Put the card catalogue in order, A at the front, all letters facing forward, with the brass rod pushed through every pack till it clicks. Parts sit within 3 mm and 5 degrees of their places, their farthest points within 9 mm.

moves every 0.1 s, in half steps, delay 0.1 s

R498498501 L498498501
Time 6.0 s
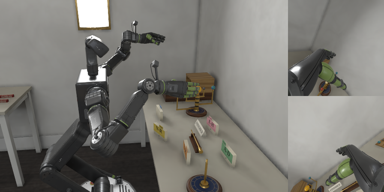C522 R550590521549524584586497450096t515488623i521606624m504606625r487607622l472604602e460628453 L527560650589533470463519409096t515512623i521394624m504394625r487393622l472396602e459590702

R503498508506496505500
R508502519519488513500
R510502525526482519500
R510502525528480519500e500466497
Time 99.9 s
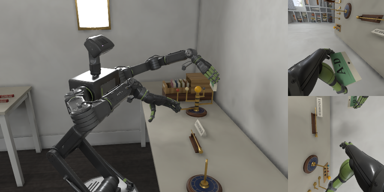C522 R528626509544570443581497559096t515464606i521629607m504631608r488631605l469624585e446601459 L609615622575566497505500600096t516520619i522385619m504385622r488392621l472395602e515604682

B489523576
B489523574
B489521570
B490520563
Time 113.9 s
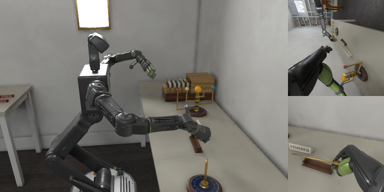C522 R576668532500585553600500499004t515534624i515561625m507545563r490543557l478541551e478626488 L518627676577564496505501600096t515536606i521370607m504369608r488370605l469375583e425613742

R479394522501456504500t502515495i503484494
R479408525499446506500
R477416526499440506500
R474418529499440506500
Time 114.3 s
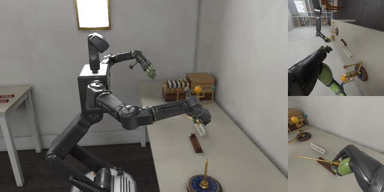C522 R571646537479585549594504533003t515534624i516560625m507545563r490543556l478541551e484619492 L518627676577564496505501600096t515536606i521370607m504369608r488370605l469375583e425613742

R469422532499442506500
R464426536496442505500 L496498501
R459432539496440505500
R454436545496440505500
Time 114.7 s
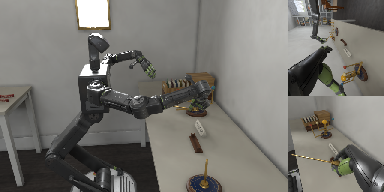C522 R564630544458585533571507570003t515534624i516560625m507545563r490543556l478541551e496612503 L518627676577564496505501600096t515536606i521370607m504369608r488370605l469375583e425613742

R449444549496440505500e535458559
R444452552493442505500
R439460556495442503500
R436468558495442503500e510460532
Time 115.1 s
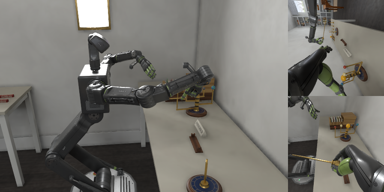C522 R552619554447584508533512594003t515534624i516560625m507545563r490543556l478541551e503604515 L518627677577564496505501600096t515536606i521370607m504369608r488370605l469375583e425613742

R436476558495442503500e501444526
R436482555494446502500e496446522
R446492545497456502500e497460520
R460498533498468501500e499474516
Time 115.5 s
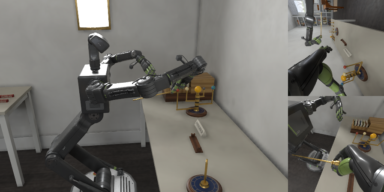C522 R538614565448584481491517598003t516534624i516560625m507545563r490543556l478541551e504594521 L518627677577564495505501600096t515536606i521370607m504369608r488370605l469375583e425613742

R478498518500482500500
R489498505500494500500
hold
hold
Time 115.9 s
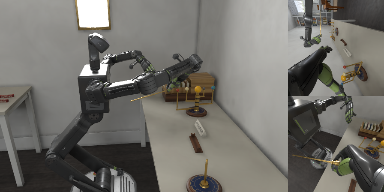C522 R534614569451583475479517596003t516534624i516560625m507545563r490543556l478541551e504590523 L518627677577564495505501600096t515536606i521370607m504369608r488370605l469375583e425613742

hold
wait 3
R498500497
hold
R498498497
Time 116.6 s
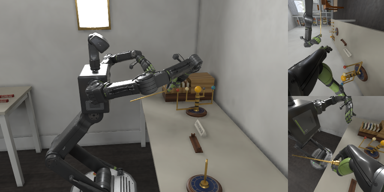C522 R534615569451583475480517596003t516534624i516560625m507545563r490543556l478541551e504591523 L518627677577564495505501600096t515536606i521370607m504369608r488370605l469375583e425613742

hold
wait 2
B502502505
B504505513
B508509524
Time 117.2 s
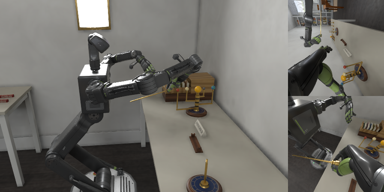C522 R534615569451583475479517596003t516534624i516560625m507545563r490543556l478541551e504591523 L518627677577564496505501600096t515536606i521370607m504369608r488370605l469375583e424613742

R501498504498498501500 B511513533
B514517542
B516520550
B518522557
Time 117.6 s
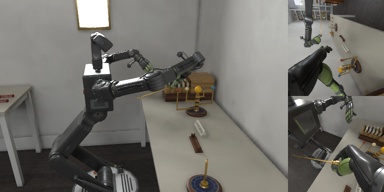C522 R542615586453583470469517594003t516534624i516560625m507545563r490543556l478541551e516591538 L515627692577564503495501600096t515536606i521370607m504369608r488370605l469375583e415613748

B519525564
B521528569
B523530573
B524531577
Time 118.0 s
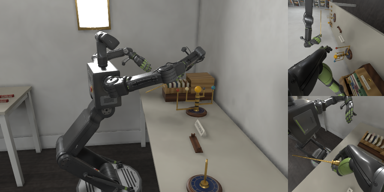C522 R550615621460583461452517586003t516534624i516560625m507545563r490543556l478541551e534591570 L504627720575564518476501597096t515536606i521370607m504369608r488370605l469375583e395613756

B524532579
B524532580
B524532580
B524531579
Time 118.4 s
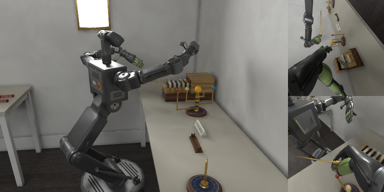C522 R552615668470583453433517572003t515534624i516560625m507545563r490543556l478541551e548591614 L483627753568564535454501589096t515536606i521370607m504369608r488370605l469375583e369613762

B523530575
B522529572
B520527567
B519524561
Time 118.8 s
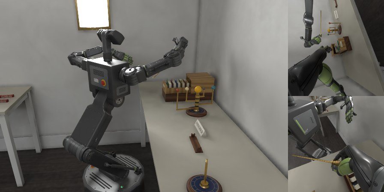C522 R542615712482583447418517555003t515534624i516560625m507545563r490543556l478541551e551591658 L455627779559564550435501576096t515536606i521370607m504369608r488370605l469375583e342613760

B517521554
B515518546
B512515538
B509511529
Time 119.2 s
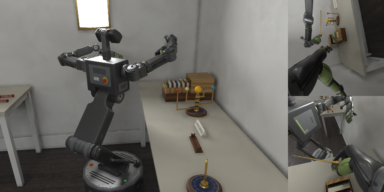C522 R528615742492583445410517540003t516534624i516560625m507545563r490543556l478541551e547591690 L432627793549564559423501564096t515536606i521370607m504369608r488370605l469375583e324613756

B506508519
B503504509
hold
hold
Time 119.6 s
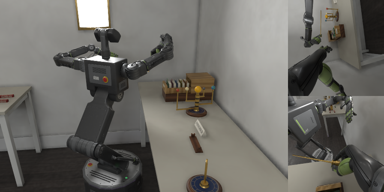C522 R522615752495583444408517534003t516534624i516560625m507545563r490543556l478541551e544591702 L422627797545564562419501559096t515536606i521370607m504369608r488370605l469375583e317613753

hold
hold
hold
hold
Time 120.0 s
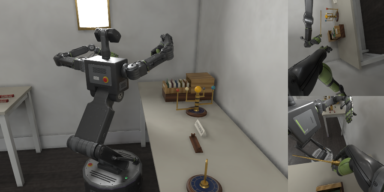C522 R522615752495583445408517534003t516534624i516560625m507545563r490543556l478541551e544591702 L423627797545564562419501559096t515536606i521370607m504369608r488370605l469375583e317613754

hold
Rt503515495
hold
hold
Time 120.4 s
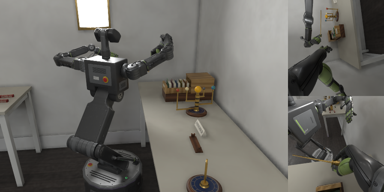C522 R522615752495583445408517534003t516534624i516560625m507545563r490543556l478541551e544591702 L423627797545564562419501559096t515536606i521370607m504369608r488370605l469375583e317613753

R491508494500498500500
R477524489500494500500
R462542485497478500500
R448554483496460498500
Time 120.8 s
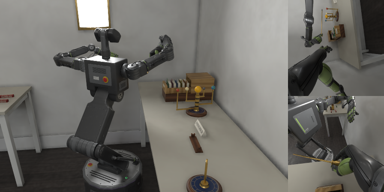C522 R519618751497583444406518531003t516534624i516560625m507545563r490543556l478541551e545592701 L423627797545564562419501559096t515536606i521370607m504369608r488370605l469375583e317613753

R441560483495450496500e483518534
R440558481495444496500e476514539
R438554478495442496500
R435548475497444495500
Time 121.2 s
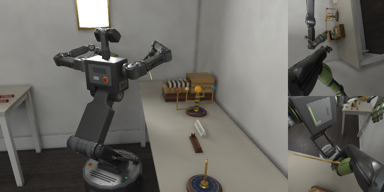C522 R507632747522581445403521492003t516534624i516560625m507545563r490543556l478541551e542596707 L422627797545564562419501559096t515536606i521370607m504369608r488370605l469375583e317613754

R433542474497444495500e461498542
R430538474497444495500e451482545
R431538473498444494500e445476544
R434544473500442493500e442486543
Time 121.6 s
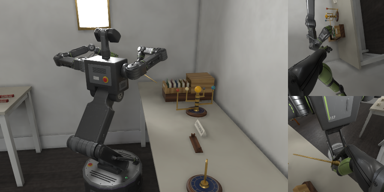C522 R493641742547577458416525451003t516534624i516560625m507545563r490543556l478541551e533596716 L422627797545564562419501559096t515536606i521370607m504369608r488370605l469375583e317613754

R440550474500444493500e442506546
R447556474501444494500e447520543
R454562476501444494500e443522541
R457566477501444494500
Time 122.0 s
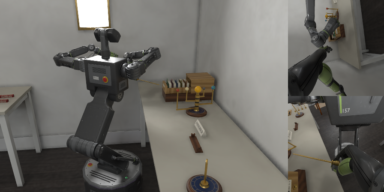C522 R481653738565574484447529420003t516534624i516560625m507545563r490543556l478541551e521596726 L422627797545564562419501559096t515536606i521370607m504369608r488370605l469375583e317613754

R459568477503444493500e445552537
R463568479504442495500e452582532
R472572481505448497500e463596521 Le499500498
R482576481503456498500t501512496i502487495e473600510
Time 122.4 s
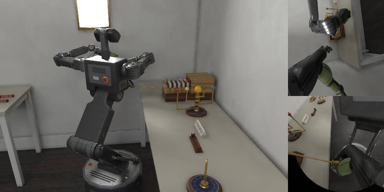C522 R472669735569571514487532406003t516534624i516560625m507545563r490543556l478541551e509608733 L422627797545564562419501559096t515536606i521370607m504369608r488370605l469375583e317613754

R500564486503470498500t501514496i502485495e492580499
R521542492502486499500i502484494e515550490
R529520496t501515495
R519506499t501512496i502486495
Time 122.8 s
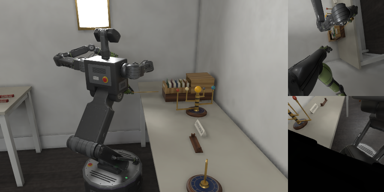C522 R474682734566569528504534406003t516534624i516560625m507545563r490543556l478541551e508625733 L422627797545564562419501559096t515536606i521370607m504369608r488370605l469375583e317613754

R506500498t501514496i502485495
Rt502515495i503484494
R500496497
hold
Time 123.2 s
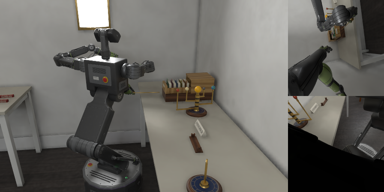C522 R475682734566569528504534406003t516534624i516560625m507545563r490543556l478541551e510625732 L422627797545564562419501559096t515536606i521370607m504369608r488370605l469375583e317613754

hold
hold
Re492478506
Re482442513
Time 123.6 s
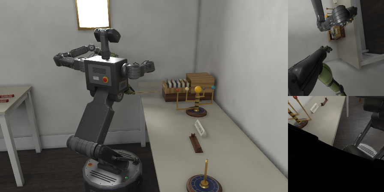C522 R475682734566570528504534406003t516534624i516560625m507545563r490543556l478541551e510625732 L422627797545564562419501559096t515536606i521370607m504369608r488370605l469375583e317613754

Re474424516
Re471422511
R502498496e464422508
Re459422505
